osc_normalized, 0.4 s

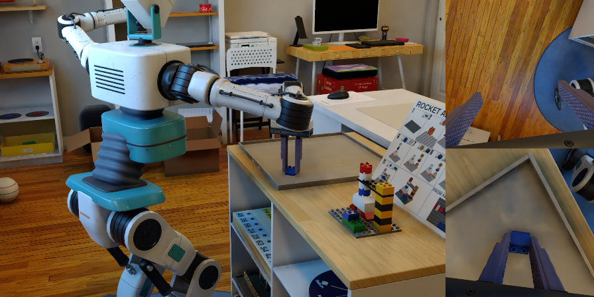R 389 -324 26, 0 0 -100, -38 93 0, 31. L 383 503 238, 0 0 -100, 0 -100 0, 128. Base. Camera -853 -1387 640, 63 71 -32, 74 -67 -3

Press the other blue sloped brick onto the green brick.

[0.000, 0.000, 0.078, 0.000, 0.000, 0.000, 1.00, 0.000, 0.000, 0.000, 0.000, 0.000, 0.000, -1.00, 0.000, 0.000, 0.000]
